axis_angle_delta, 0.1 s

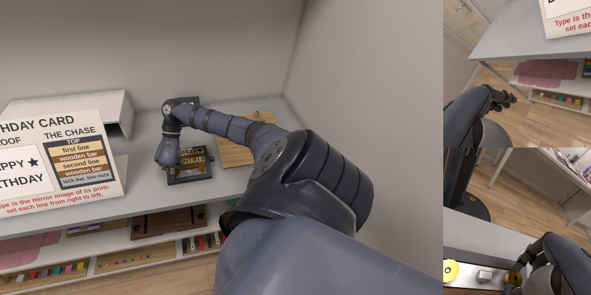R 448 -368 35, 0 0 -100, -32 95 0, 9, tips 16 31 124, 15 65 125, 6 45 63, -10 43 56, -22 42 51. L 611 228 99, 0 0 -100, -100 0 0, 96, tips 15 12 123, 21 -106 124, 4 -106 125, -13 -107 122, -28 -104 102. Base. Head -60 48. Camera 89 -68 655, 33 -58 -75, -87 -50 0

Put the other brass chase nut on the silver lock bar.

right position: 0.0 0.1 0.1; rotation: -0.57 0.09 -0.82 0.1; gripper: 0.0; thumb: 0.2 1.1 -0.3; index: 0.1 -1.0 -0.3; middle: 0.0 0.0 0.0; ring: 0.0 0.0 0.0; little: 0.1 0.0 0.0
left position: 0.0 0.0 0.0
base: 0.0 0.0 0.0
head: 0.1 0.0
